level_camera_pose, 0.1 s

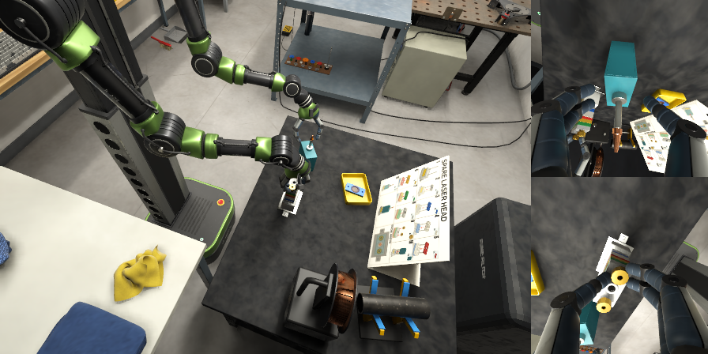R 135 889 556, -3 100 0, -99 -3 -17, 18, tips 0 -19 145, 12 17 146, -12 16 146. L 221 913 826, 8 87 -49, 99 0 17, 67, tips 0 43 146, 12 -41 146, -12 -42 146. Base. Camera 1054, 3 83 56, 100 -4 0
R534722389497600500401497483018t500500500i500500500m500500500 L555728457508587451599500517067t500500500i500500500m500500500 B500500500

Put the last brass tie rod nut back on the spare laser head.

R534721389497600499412497452023t500499499i500503500m500503499 L555728457508587451599500517068m500499500
